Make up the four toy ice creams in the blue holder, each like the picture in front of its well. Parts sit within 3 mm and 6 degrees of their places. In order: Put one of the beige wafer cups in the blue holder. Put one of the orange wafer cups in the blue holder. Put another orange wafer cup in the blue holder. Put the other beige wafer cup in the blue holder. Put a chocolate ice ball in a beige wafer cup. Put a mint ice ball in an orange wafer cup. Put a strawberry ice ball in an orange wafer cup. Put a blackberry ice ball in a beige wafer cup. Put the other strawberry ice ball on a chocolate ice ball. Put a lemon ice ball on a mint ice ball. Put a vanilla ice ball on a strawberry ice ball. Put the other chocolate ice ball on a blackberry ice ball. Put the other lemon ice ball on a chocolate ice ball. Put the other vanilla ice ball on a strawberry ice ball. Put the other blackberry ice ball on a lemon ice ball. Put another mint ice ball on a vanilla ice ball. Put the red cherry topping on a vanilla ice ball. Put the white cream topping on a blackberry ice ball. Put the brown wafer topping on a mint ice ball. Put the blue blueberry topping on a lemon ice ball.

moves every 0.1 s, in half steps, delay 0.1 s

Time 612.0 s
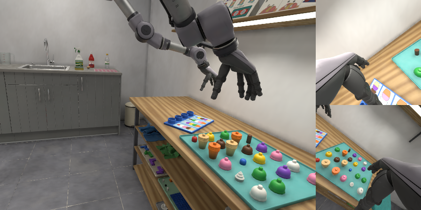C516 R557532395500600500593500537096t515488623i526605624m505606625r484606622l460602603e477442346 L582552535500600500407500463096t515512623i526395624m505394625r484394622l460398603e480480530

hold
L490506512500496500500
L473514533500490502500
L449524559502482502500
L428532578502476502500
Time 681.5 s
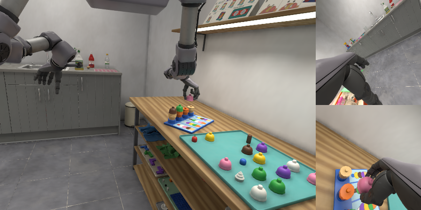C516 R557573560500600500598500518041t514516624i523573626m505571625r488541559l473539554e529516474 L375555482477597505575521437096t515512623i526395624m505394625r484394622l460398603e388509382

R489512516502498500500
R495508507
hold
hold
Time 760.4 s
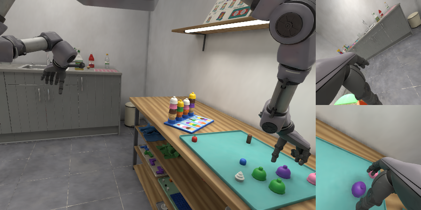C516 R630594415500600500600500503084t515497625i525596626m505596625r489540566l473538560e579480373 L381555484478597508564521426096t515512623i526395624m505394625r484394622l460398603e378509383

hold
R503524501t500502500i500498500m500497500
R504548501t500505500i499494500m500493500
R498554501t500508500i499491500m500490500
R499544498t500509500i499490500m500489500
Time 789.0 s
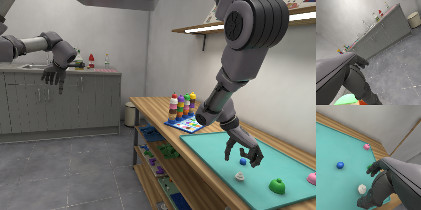C516 R582593405500600501596500472071t515503625i524589625m505590625r489540566l473538560e546488355 L381555484478597508564521426096t515512623i526395624m505394625r484394622l460398603e378509383

R506504487
R501502496500502500500
hold
hold
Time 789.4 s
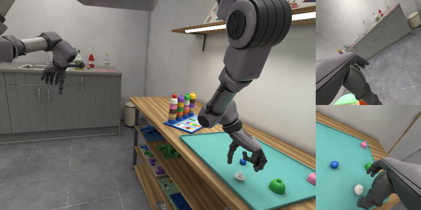C516 R583594403500600500595500469071t515503625i524589625m505590625r489540566l473538560e547487355 L381555484478597508564521426096t515512623i526395624m505394625r484394622l460398603e378509383

hold
R497524499t500502500i500497500m500497500
R496546499t500505500i499493500m500493500
R494552502t500508500i499490500m500490500
R499546503t500510500i499489500m500489500
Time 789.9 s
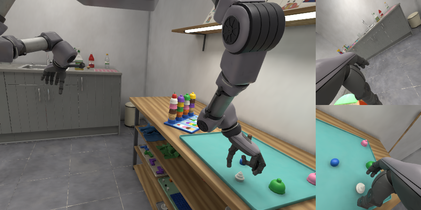C516 R582599403500600500595500469066t515505625i524586625m505587625r489540566l473538560e545491357 L381555484478597508564521426096t515512623i526395624m505394625r484394622l460398603e378509383

R500534500t500510500i499489500m500489500
R500518500t500509500i499490500m500489500
R502508499t500509500i499490500m500489500
Rt500510500i499494500m500495500
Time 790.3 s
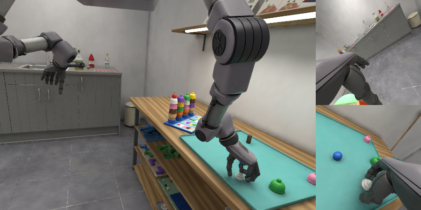C516 R582606403500600500595500469040t515517625i523572626m505573625r489540566l473538560e543496361 L381555484478597508564521426096t515512623i526395624m505394625r484394622l460398603e378509383

R500502500t500511500i499494500m500495500
Rt500503499i500497499m500497499
Rt500503499i500496499m500496499r500500497l500500498
hold
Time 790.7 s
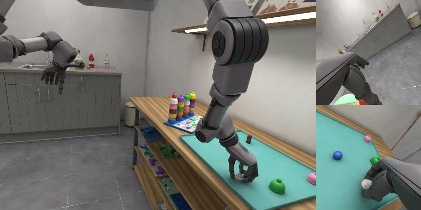C516 R582607403500600500595500469027t515525625i522566626m505567626r489540566l473538560e543496361 L381555484478597508564521426096t515512623i526395624m505394625r484394622l460398603e378509383

Rt501506498i500496499m500496499r500500497l500500497
Rr500500497
R500496500
R498478507r500501498l500501498
